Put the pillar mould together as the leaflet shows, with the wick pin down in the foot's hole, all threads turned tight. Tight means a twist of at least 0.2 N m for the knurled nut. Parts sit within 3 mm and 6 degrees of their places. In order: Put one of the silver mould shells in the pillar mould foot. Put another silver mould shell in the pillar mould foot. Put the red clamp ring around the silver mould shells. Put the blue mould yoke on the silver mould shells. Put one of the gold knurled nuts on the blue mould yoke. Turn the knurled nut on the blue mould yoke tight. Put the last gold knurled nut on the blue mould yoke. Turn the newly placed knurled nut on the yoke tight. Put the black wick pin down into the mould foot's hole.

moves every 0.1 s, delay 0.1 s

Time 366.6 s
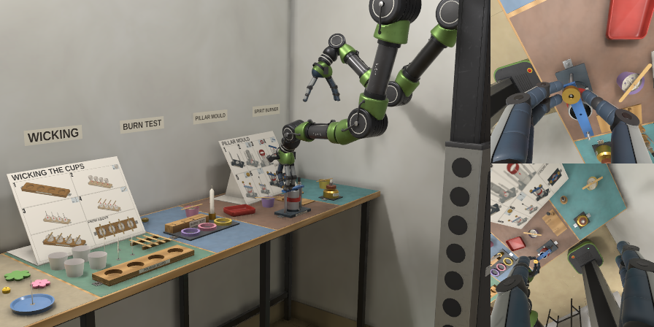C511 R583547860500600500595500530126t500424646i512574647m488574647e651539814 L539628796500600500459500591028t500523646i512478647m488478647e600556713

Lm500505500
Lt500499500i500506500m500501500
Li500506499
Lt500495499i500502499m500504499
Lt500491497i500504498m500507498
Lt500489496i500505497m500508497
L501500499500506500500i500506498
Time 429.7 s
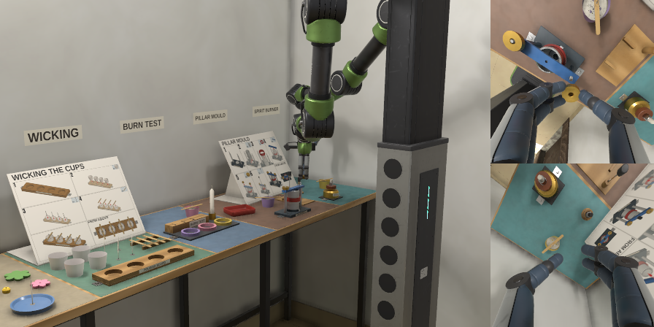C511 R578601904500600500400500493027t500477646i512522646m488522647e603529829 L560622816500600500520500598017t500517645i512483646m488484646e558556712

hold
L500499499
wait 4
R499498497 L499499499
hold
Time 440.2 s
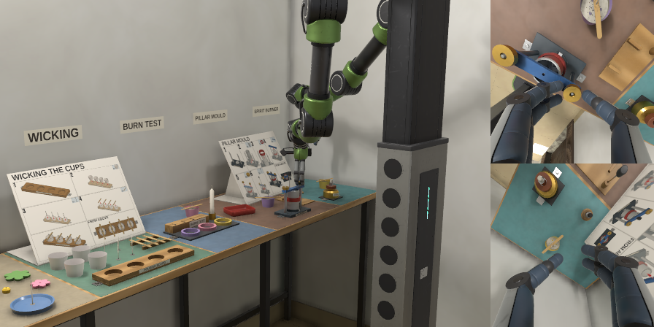C511 R578601904500600500400500493027t500477646i512522646m488522647e603529828 L557627816500600499523501597028t500523646i512478647m488478647e557556714

hold
hold
Lt500498500i500501500m500501500
Lt500494500i500505500m500505500
hold
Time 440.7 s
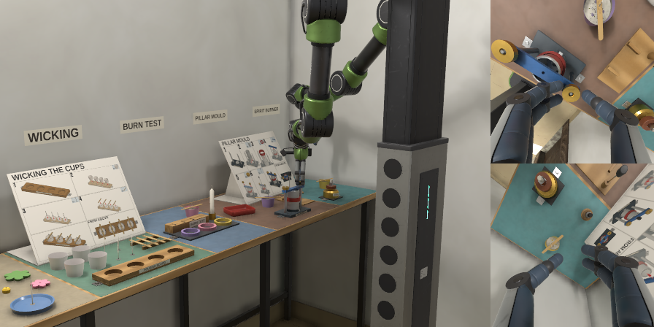C511 R578601904500600500400500493027t500477646i512522646m488522647e603529828 L557627816500600500520500598027t500522646i512479647m488479647e558556713

Lt500494500i500505500m500505500
Lt500499499i500502500m500505500
Lt500495498i500503499m500503499
Lt500491497i500506498m500505498
Lt500487495i500509497m500508497
hold
L500500498500511500500m500508497
L500500498500529500500i500509497
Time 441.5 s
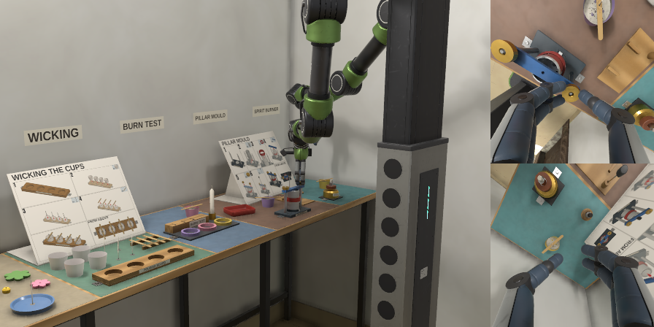C511 R578601904500600500400500493027t500477646i512522646m488522647e603529828 L557627816500600500520500598018t500518645i512482647m488483647e558556713

L500500497500549500500
L500499497500565500500
L500499498501574499500
L500499498501579498500
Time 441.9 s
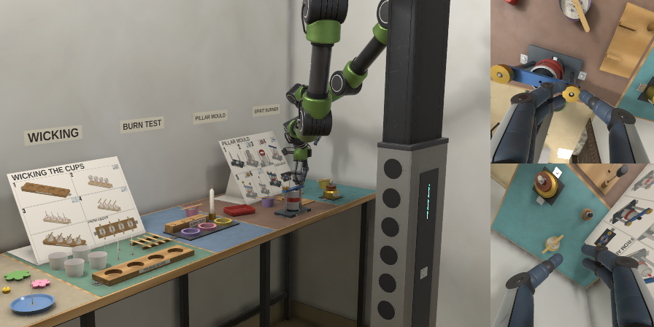C511 R578601904500600500400500493027t500477646i512522646m488522647e603529828 L557628816499600499558502581018t500518645i512484646m488484646e556555717

L500499498501581498500
L500499498500581498500
L500499498499581499500
L500499498499581499500
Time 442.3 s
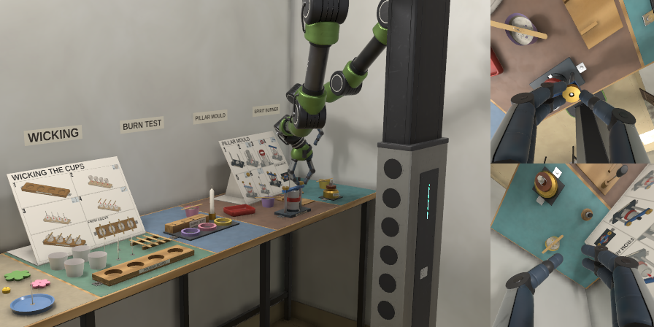C511 R578601904500600500400500493027t500477646i512522646m488522647e603529828 L557628815499600501600501508017t500518645i512484646m488484646e553550730

L500498498499581499500
L499498498498581499500
L499498498498581500500
L499498498498581500500
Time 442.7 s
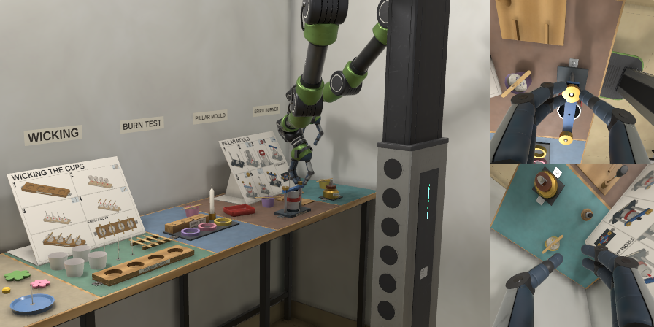C511 R578601904500600500400500493027t500477646i512522646m488522647e603529828 L557628815500600501569501428017t500518645i512484646m488484646e553541746

L499498498499581500500
L500498499499581501500
L500498499499581501500
L500498499499581501500
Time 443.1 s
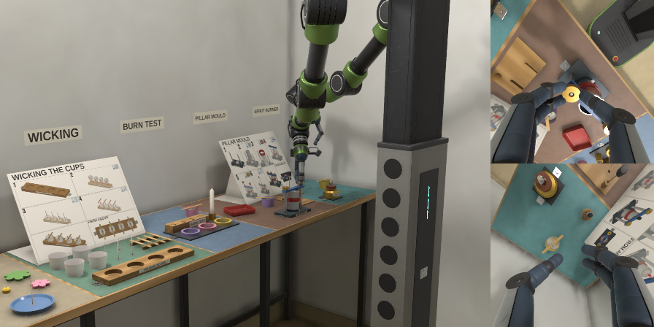C511 R578601904500600500400500493027t500477646i512522646m488522647e603529828 L557628815501600501488501401017t500518645i512483646m488484646e559536753

L500498499500581501500
L500499499500581502500
L500499499501581502500
L500498499501581502500
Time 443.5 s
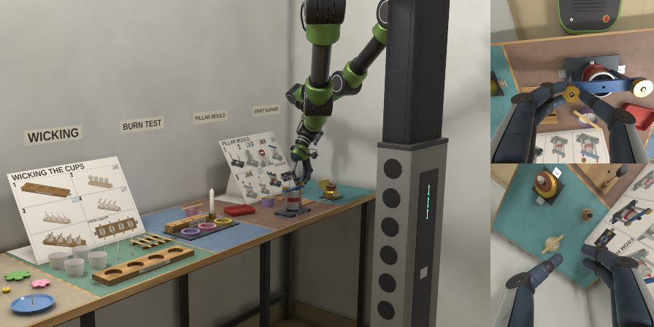C511 R578601904500600500400500493027t500477646i512522646m488522647e603529828 L557628815502600500416502446017t500518645i512483646m488484646e563543743

L500498499501581502500
L500498499501582501500
L501498499501580501500
L501498499502578501500
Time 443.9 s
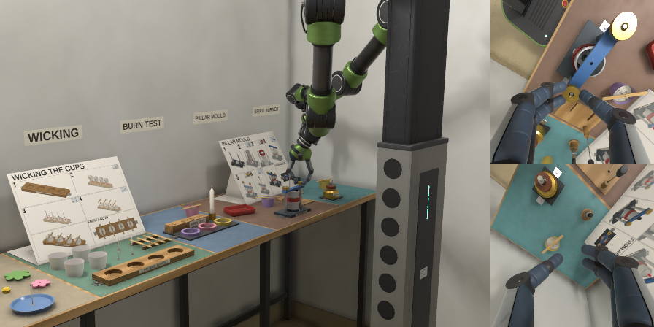C511 R578601904500600500400500493027t500477646i512522646m488522647e603529828 L557628816501600499405502531017t500518645i512484646m488484646e563552727

L501498499503571501500
L500498499503562501500
L500498499503547500500
L500498499503529500500
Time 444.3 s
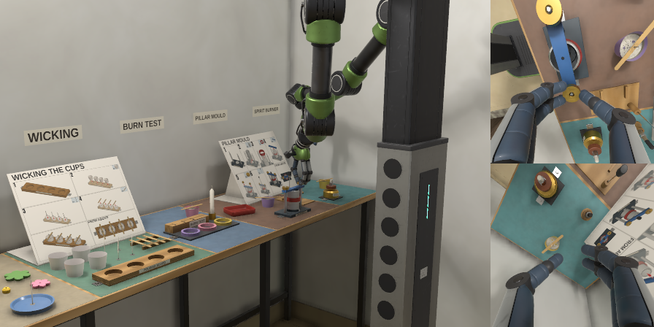C511 R578601904500600500400500493027t500477646i512522646m488522647e603529828 L557628816500600498457502590017t500518645i512483646m488484646e560555715

hold
hold
hold
hold
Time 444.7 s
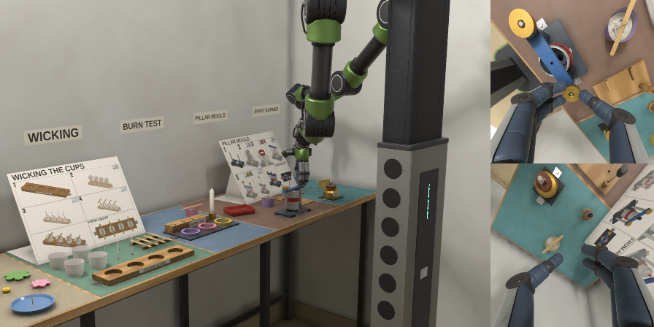C511 R578601904500600500400500493027t500477646i512522646m488522647e603529828 L557628816500600500480500598017t500518645i512483646m488484646e559556713

L500495499500500500500t500490497i500506498m500505499
L500493499500496500500t500496499i500503499m500502499
L500493498500481500500t500501500i500499500m500499500
L500494498500462500500t500502500i500498500m500498500
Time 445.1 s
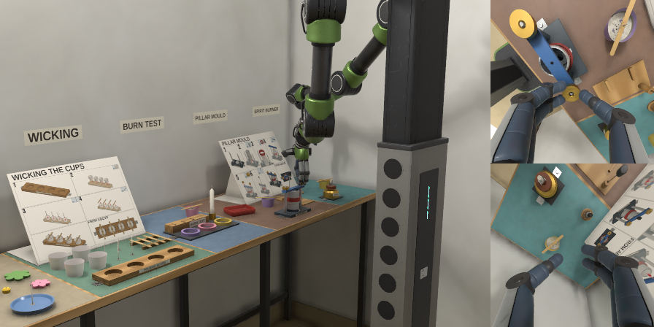C511 R578601904500600500400500493027t500477646i512522646m488522647e603529828 L557627816500600500478500598019t500519646i512483647m488483647e559556713

L500496498500445500500t500503500i500497500m500498500
L499499498500433500500t500503500i500496500m500497500
L499499500500426501500t500503500i500497500
L499499500500422501500
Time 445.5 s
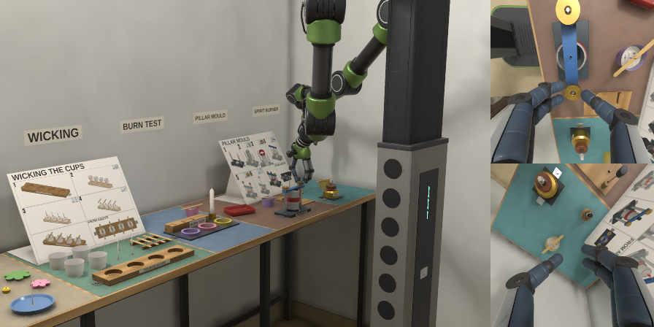C511 R578601903500600500400500493027t500477646i512522646m488522647e603529828 L557626815501600499428502569025t500522646i512479647m488480647e561555717

L499498500500420502500
L499498499500420502500m500499500
L499498498499420501500
L500498497499420501500m500499500
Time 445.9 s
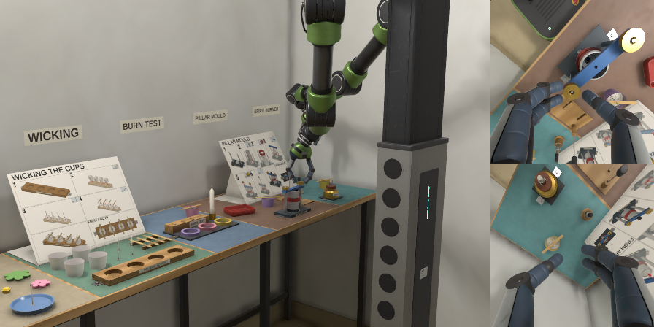C511 R578601904500600500400500493027t500477646i512522646m488522647e603529828 L557626816501600501401501489028t500524646i512478647m488479647e564550731

L500498497499420500500
L500498497498420500500
L500498497498420499500i500499500
L500498497498420499500
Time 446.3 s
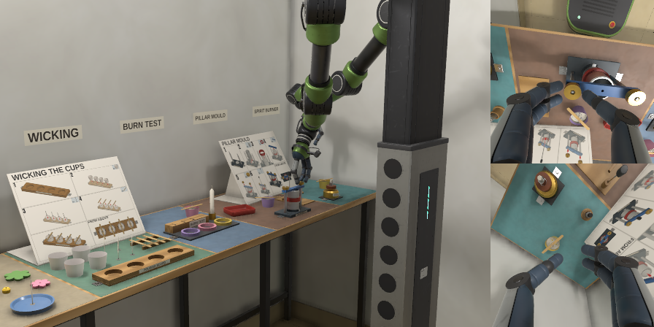C511 R578601904500600500400500493027t500477646i512522646m488522647e603529828 L557626816499600502445501416028t500524646i512478647m488478647e563541747

L501498497499419499500
L501498497499419498500
L502499496500419498500
L502499497500419498500
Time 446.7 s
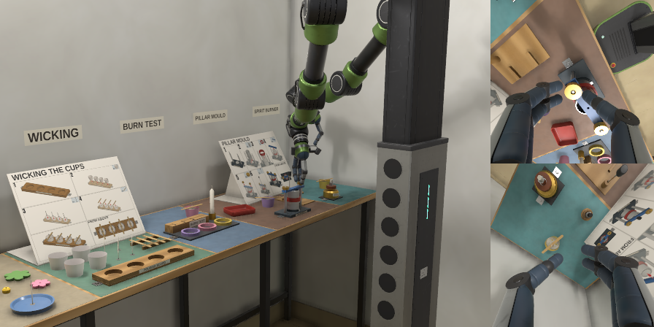C511 R578601904500600500400500493027t500477646i512522646m488522647e603529828 L557626816498600501530501405028t500524646i512478647m488478647e557536752

L502499498500419498500
L502498499501419498500
L502498499501419498500
L502498499502419498500
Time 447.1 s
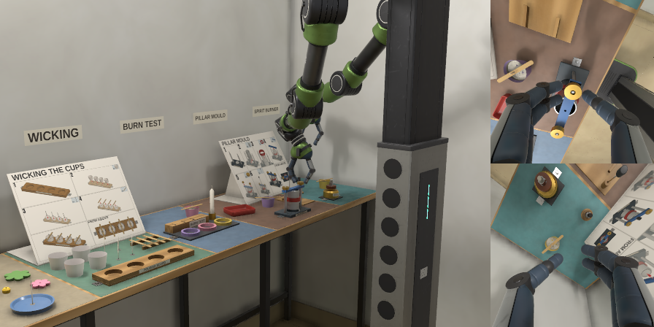C511 R578601904500600500400500493027t500477646i512522646m488522647e603529828 L557626815497600499593502462028t500524646i512477647m488478647e553544742

L502498499502419498500
L501499499502419498500
L501499500503420499500
L501501500503422499500
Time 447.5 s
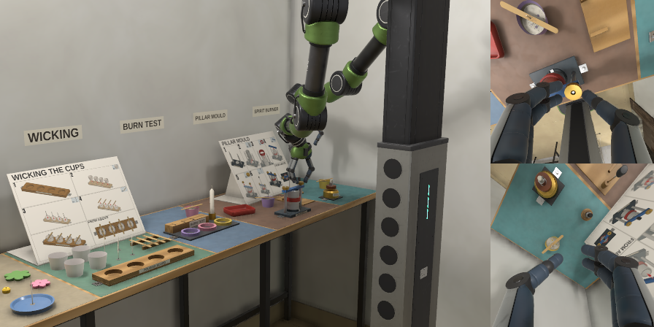C511 R578601904500600500400500493027t500477646i512522646m488522647e603529828 L557626815498600497588503548028t500524646i512477647m488478647e554552726

L501501501504431500500
L501502501504442500500
L501501502504461500500
L501501501503478499500
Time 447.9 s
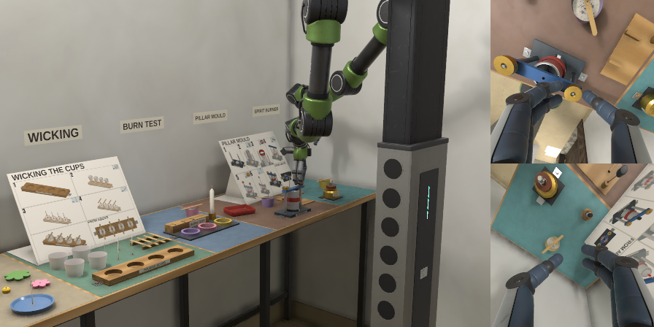C511 R578601904500600500400500493027t500477646i512522646m488522647e603529828 L557627815500600498532502595029t500524646i512477647m488478647e557556715

hold
hold
hold
hold
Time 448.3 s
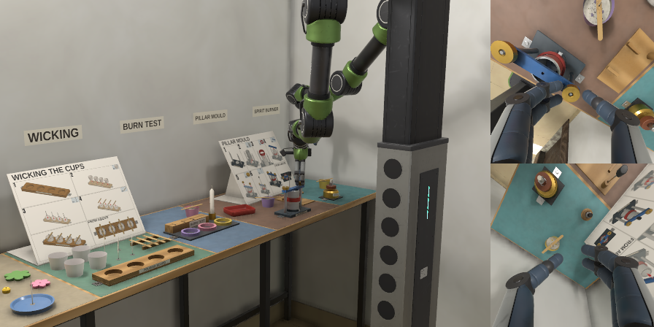C511 R578601904500600500400500493027t500477646i512522646m488522647e603529828 L557627816501600500520500598029t500524646i512477647m488478647e558556713

Lt500494500i500505500m500505500
hold
Lt500494500i500505500m500505500
Lt500499500i500506500m500502500
Lt500497499i500502499
Lt500493497i500504498m500505498
Lt500491497i500505498m500507498
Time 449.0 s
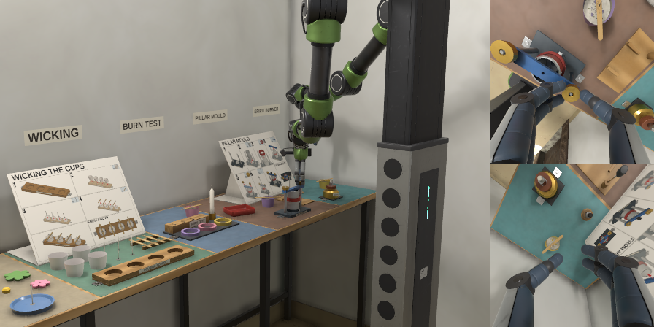C511 R578601904500600500400500493027t500477646i512522646m488522647e603529828 L557627816501600500520499598020t500519646i512482647m488482647e558556713

hold
L500499498500507500500
L500499498500524501500i500506498
L500499497499543501500t500492497
L500499497500561500500t500491497i500506498m500506498
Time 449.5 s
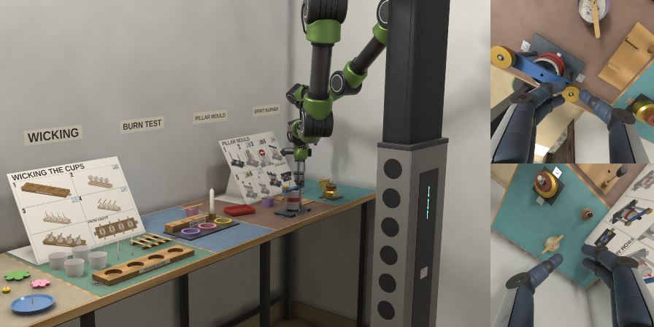C511 R578601904500600500400500493027t500477646i512522646m488522647e603529828 L557627816500600500533500595018t500518646i512483646m488483647e557556713

L501499498500572499500t500489496i500506498m500506498
L501499498501578499500t500488496i500506498m500507498
L500499498501580498500m500506498
L500499498500581498500
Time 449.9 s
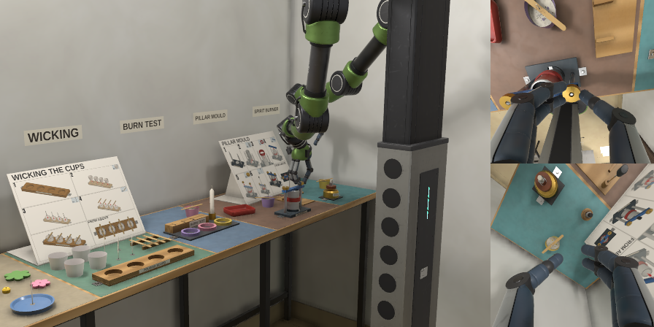C511 R578601904500600500400500493027t500477646i512522646m488522647e603529828 L557628815498600500589502546018t500519645i512484646m488484646e555553722

L500499498499581499500
L500498498499581499500
L500498498499581499500
L499498498499581499500
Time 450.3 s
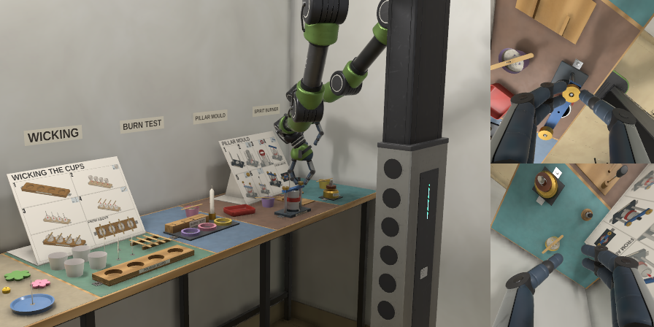C511 R578601903500600500400500493027t500477646i512522646m488522647e603529828 L557628815499600501592502460018t500519645i512484646m488484646e552546738

L499498498498581500500
L499498498498581500500
L499498498498581500500
L499498498499581501500
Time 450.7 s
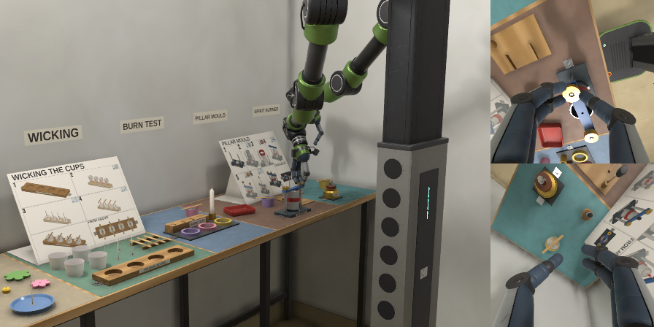C511 R578601904500600500400500493027t500477646i512522646m488522647e603529828 L557628815500600501527501404018t500519645i512484646m488484646e555537751

L499498499499581501500
L499498499500581501500
L499498499500581501500
L500498499500581502500
